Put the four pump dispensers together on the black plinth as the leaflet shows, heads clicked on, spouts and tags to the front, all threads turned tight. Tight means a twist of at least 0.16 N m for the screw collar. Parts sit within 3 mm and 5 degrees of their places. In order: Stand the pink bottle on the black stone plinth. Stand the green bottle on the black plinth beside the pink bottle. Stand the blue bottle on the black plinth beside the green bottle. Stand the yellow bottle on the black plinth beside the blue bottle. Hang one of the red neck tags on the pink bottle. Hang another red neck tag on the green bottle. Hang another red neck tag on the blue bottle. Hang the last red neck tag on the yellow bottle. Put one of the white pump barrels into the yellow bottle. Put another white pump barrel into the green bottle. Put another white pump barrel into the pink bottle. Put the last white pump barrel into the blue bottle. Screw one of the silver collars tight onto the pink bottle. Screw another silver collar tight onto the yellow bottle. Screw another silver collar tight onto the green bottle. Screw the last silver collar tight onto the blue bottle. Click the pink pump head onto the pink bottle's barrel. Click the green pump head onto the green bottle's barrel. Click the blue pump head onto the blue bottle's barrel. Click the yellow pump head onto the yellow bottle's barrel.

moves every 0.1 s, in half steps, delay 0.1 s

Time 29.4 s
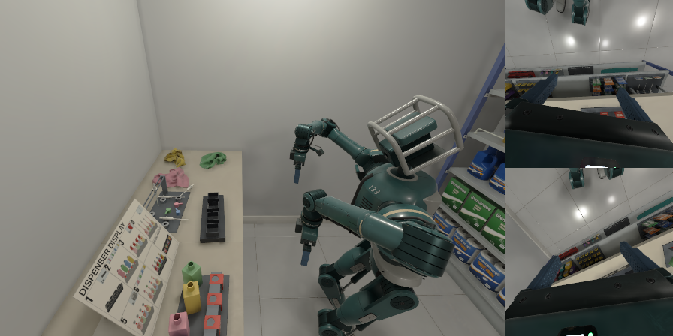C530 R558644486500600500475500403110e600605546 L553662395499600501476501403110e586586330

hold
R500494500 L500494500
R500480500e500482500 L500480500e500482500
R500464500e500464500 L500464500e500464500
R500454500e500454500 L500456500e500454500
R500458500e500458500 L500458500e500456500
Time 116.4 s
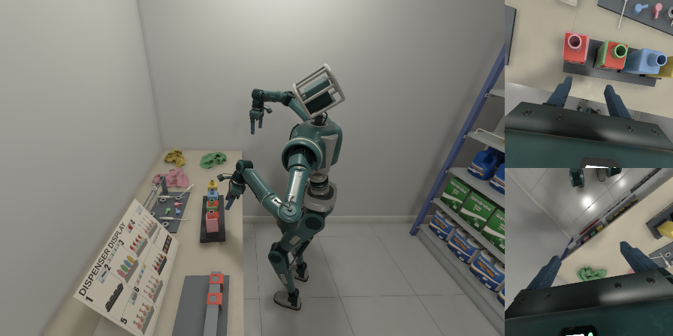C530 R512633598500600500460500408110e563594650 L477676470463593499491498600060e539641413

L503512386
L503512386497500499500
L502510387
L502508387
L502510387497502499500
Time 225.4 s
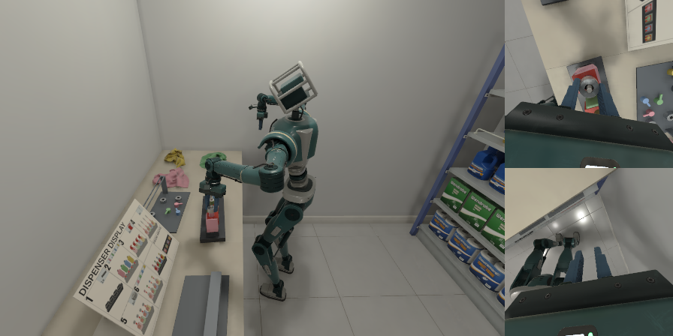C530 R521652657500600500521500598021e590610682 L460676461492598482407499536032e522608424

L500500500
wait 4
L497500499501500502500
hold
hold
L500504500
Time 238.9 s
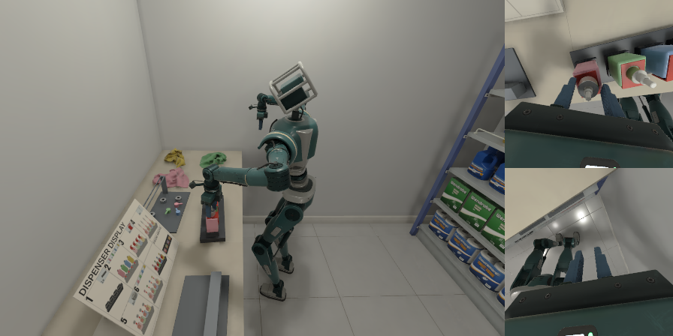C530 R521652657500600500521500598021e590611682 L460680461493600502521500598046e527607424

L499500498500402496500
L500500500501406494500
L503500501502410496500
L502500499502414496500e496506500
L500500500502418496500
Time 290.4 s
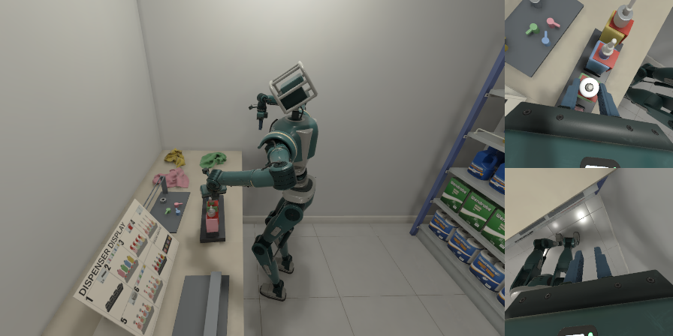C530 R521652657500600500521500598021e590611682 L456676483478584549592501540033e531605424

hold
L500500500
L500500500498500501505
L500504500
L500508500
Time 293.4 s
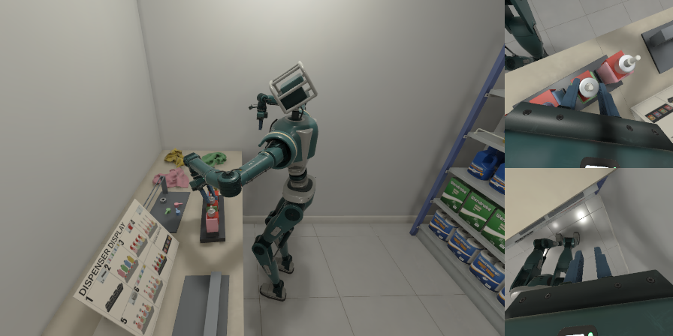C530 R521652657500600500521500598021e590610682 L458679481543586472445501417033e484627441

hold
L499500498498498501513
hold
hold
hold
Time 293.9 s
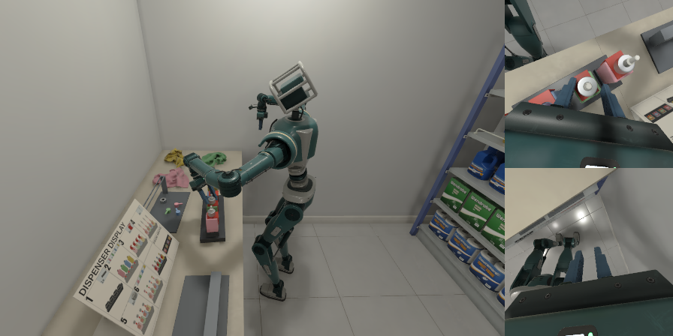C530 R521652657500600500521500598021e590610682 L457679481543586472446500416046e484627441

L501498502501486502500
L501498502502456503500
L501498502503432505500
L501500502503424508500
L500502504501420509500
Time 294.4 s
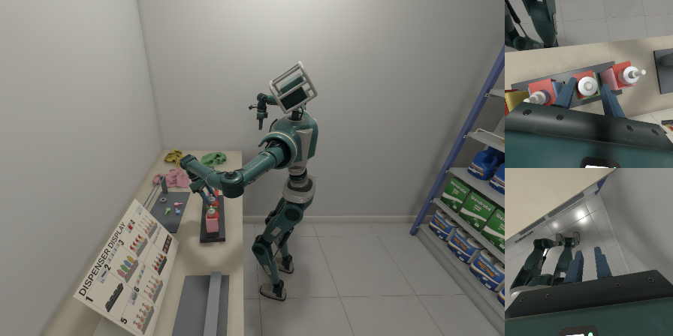C530 R521652657500600500521500598021e590611682 L458678481547587490478501403046e486626439

L500502504501414509500
L499502503499410510500
L499502503496408509500
L499500503495406508500
L498500501495404508500e567472471
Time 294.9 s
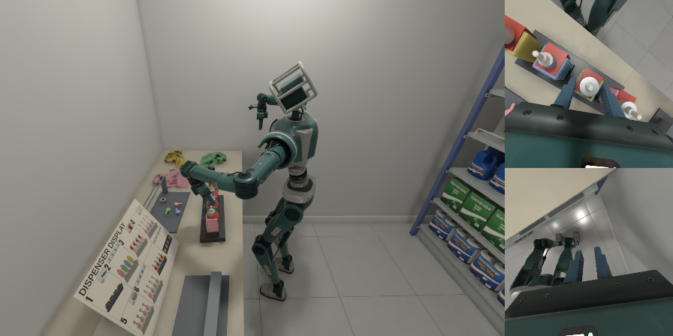C530 R521652657500600500521500598021e590611682 L457679482534591524555501416046e499620430

L498502501493400507500
L498502501492398505500
L498500501490396504500e560480486
L497500499489396502500
L496500500490396499500
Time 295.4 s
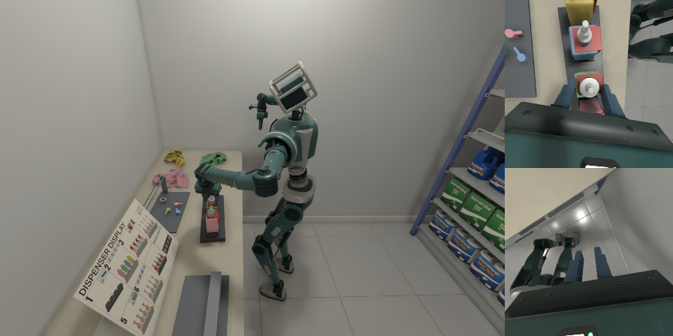C530 R521652657500600500521500598021e590610682 L457679483501594534600502494046e517613425

L499502498491396496500
L499500498492396495500
L499500498492396495500
L498500497493396493500
L499500498494396490500e472514501
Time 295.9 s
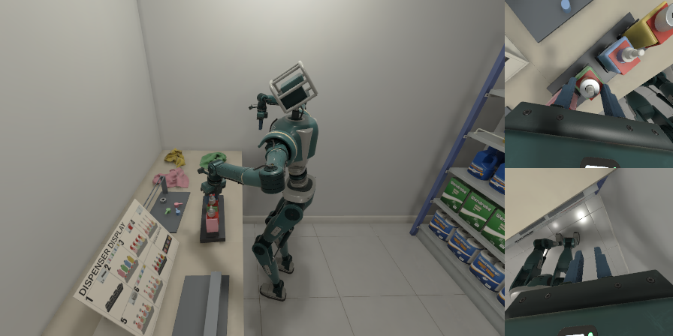C530 R521652657500600500521500598021e590610682 L456679482479596517564500577046e522609424

L499500498496394490500
L499502498498394489500
L500502500500396488500
L500500500502398489500
L502500499504400491500
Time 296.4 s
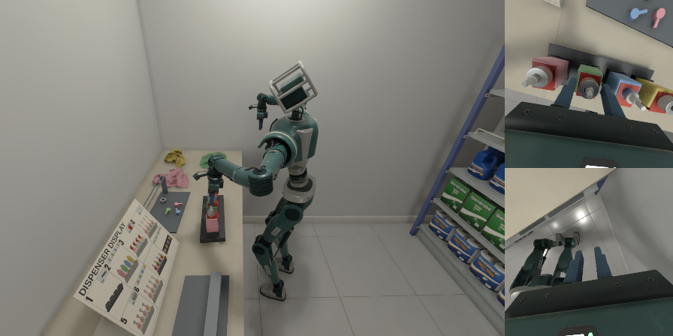C530 R521652657500600500521500598021e590610682 L456679482484599497475499597046e512614426

L502502499506402491500
L500502500507406493500
L500500500507410493500
L502500499507412496500
L502502499508416497500
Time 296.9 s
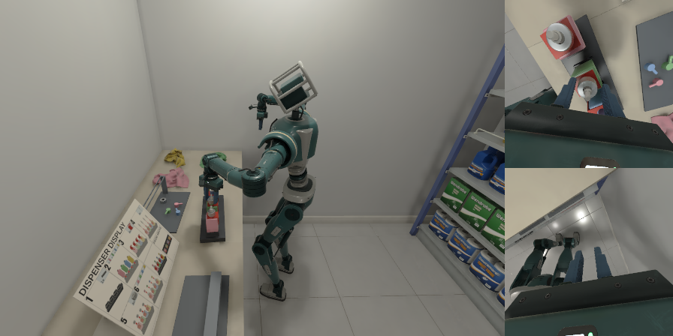C530 R521652657500600500521500598021e590610682 L456679482496600496410498544046e507616427

L501502502509420499500
L501500502509424499500
L500500500507436500483e508504497
L500500500503464501500
hold
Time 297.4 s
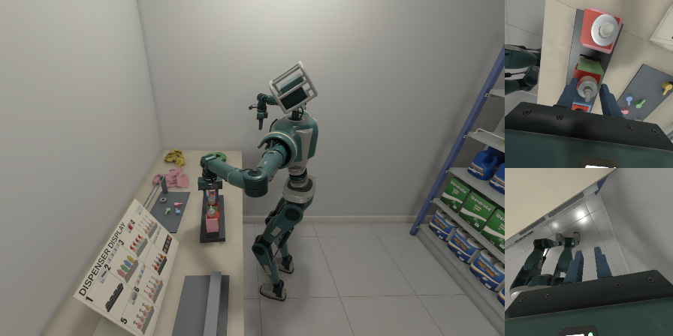C530 R521652657500600500521500598021e590610682 L457680482498600502402499479036e508616427

L500500500
L500500500500512500500
L500500500500540500495
L500500500500564500500
L499500498500576500500
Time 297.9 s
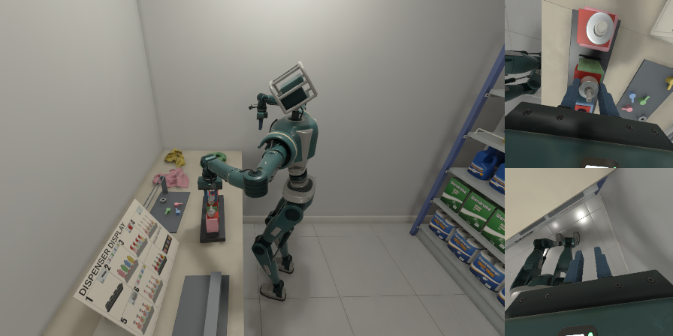C530 R521652657500600500521500598021e590611682 L457680482498600502400498497033e508616427

L499500498500580500500
L500502500498584501500
L500502500498588501500
L500502500498592501500
L499502498500594500500
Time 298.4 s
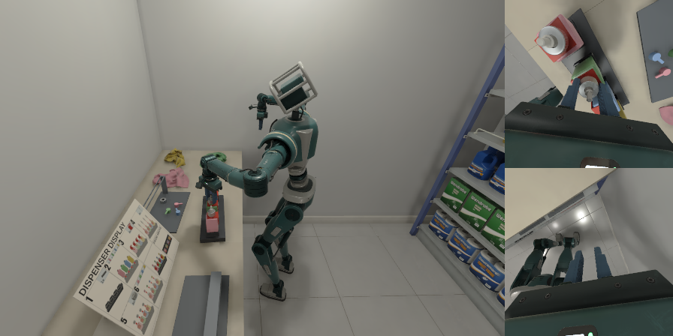C530 R521652657500600500521500598021e590611682 L457680482499600502425498567033e508616427

L499502498500598500500
L499502498498600501500
L500502500498602501500
L502502499497604499500
L501502497497604499500
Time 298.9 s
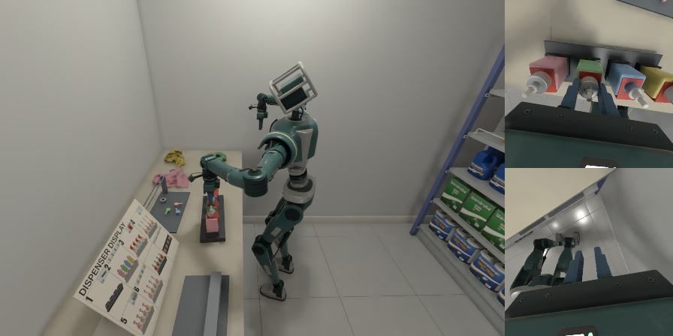C530 R521652657500600500521500598021e590611682 L457680482499600502507498600033e508616427

L499502498498606501500
L499502498498606501500
L499502498498606501500e499506498
L499502498498608501500
L499502498498608501500
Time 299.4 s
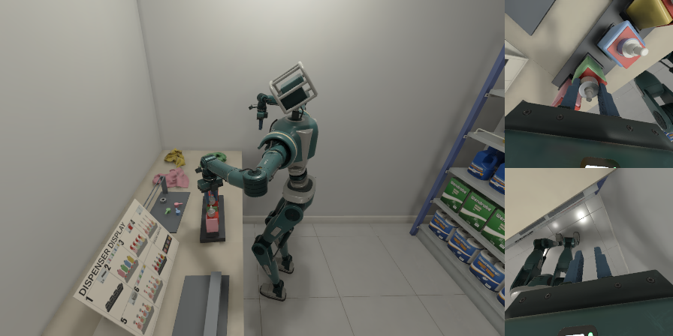C530 R521652657500600500521500598021e590611682 L457680482499600501586500552033e508616427

L498500497498606501500
L496500498498606501500
L497502499499604503500
L497502499501604502500
L497502499501602502500
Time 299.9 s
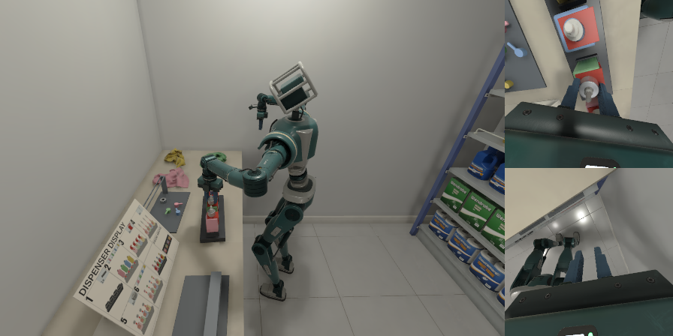C530 R521652657500600500521500598021e590611682 L457680482499600501591501459033e508616427

L497502499501600502500
L498502501499598503500
L498502501498594501500
L498502501500592500500e499504498
L500502500500588500500
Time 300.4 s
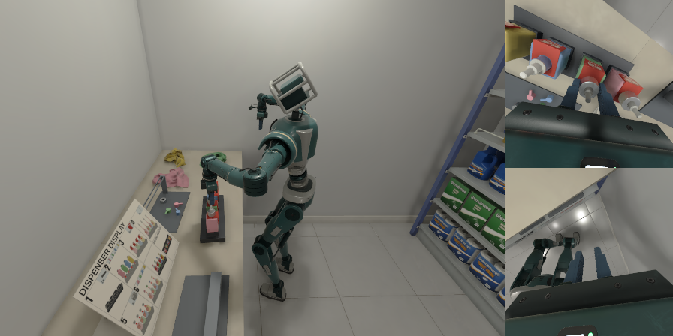C530 R521652657500600500521500598021e590611682 L457680482498600501525501403033e508615427

L500502500500584500500
L500502500500582500500
L499502498500578500500
L499502498500564500500
L499502498498534501500
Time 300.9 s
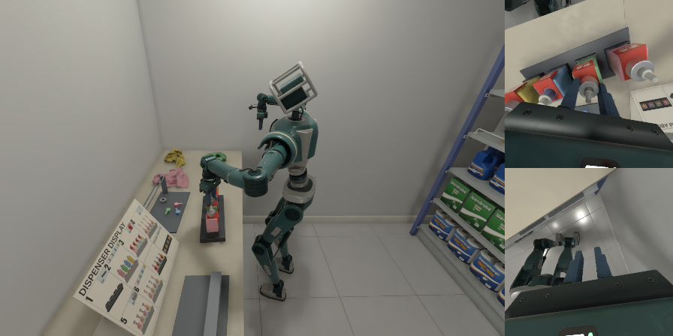C530 R521652657500600500521500598021e590611682 L457680482499600502453501412033e508615427

L500502500498510501500
hold
hold
L499502498500500500513
hold
hold
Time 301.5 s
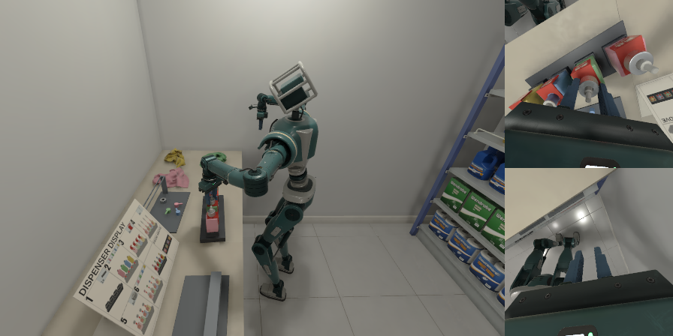C530 R521652657500600500521500598021e590611682 L457680482498600502445501416039e508615427

hold
L500498500500488500500
L500498500500462500500
L500498500500436500500
L500500500500424500500
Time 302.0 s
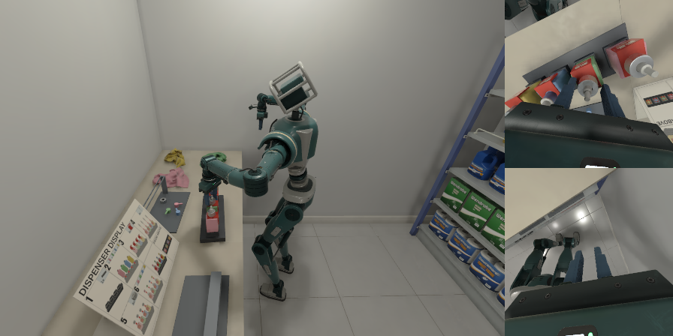C530 R521652657500600500521500598021e590611682 L457680482498600502455501411046e508615427

L500500500500420500500
L500500500500416500500e497508499
L500500500500412500500
L498500501500408500500
L500500500500406500500
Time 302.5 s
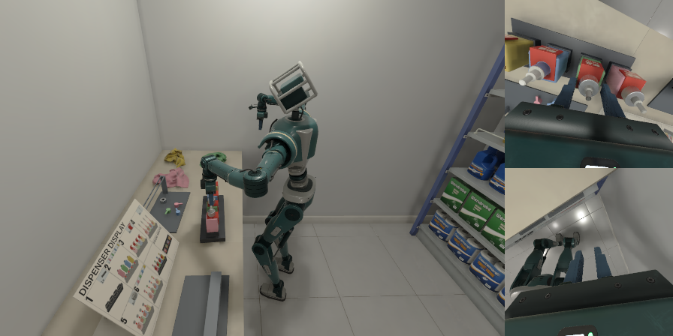C530 R521652657500600500521500598021e590610682 L456680482498600501528502404046e508616427

L500500500500404500500
L500500500500400500500
L500500500500398500500
L500500500500396500500
L500500500500396500500
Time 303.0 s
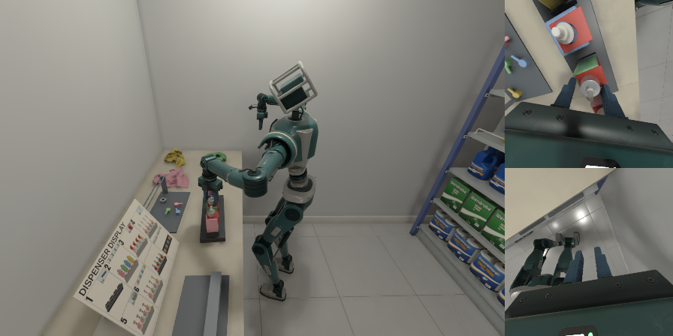C530 R521652657500600500521500598021e590610682 L457680482498600500592502462046e508616427

L500500500501394502500
L500500500501394502500
L500500500500394500500
L500500500500394500500
L500500500500392500500
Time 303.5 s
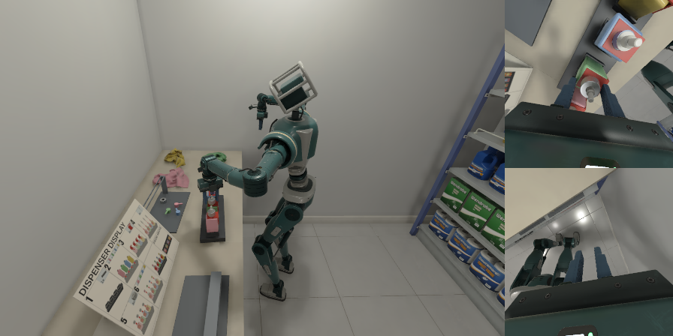C530 R521652657500600500521500598021e590610682 L457680482498600500584501554046e508616427

L500500500500392500500e501504497
L500500500500394500500
L500500500500396500500
L500500500500396500500
L500500500501398502500
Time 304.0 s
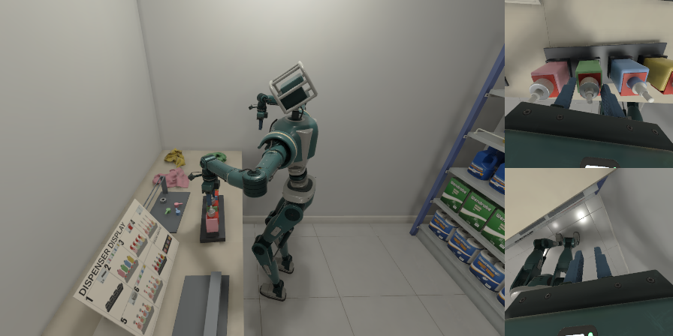C530 R521652657500600500521500598021e590611682 L457680482499600501503499600046e507616427

L500500500500400500500
L500500500500404500500
L501500502500406500500
L501500502500408500500
L500500500500412500500e499506498
